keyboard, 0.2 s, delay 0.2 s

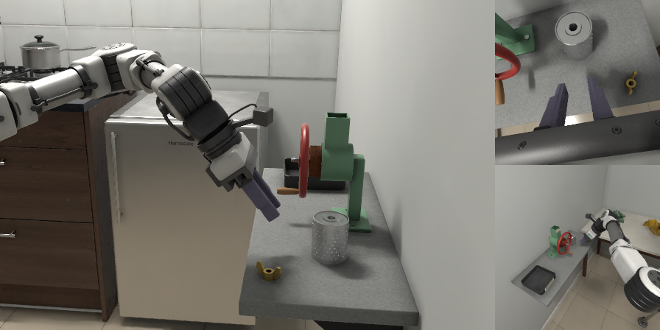R 41 344 785, 60 80 -5, -9 0 -100, 29. Base. Camera 421, 0 33 94, 100 -1 0

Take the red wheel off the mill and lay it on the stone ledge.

> d1 r4 w18 k1 l8
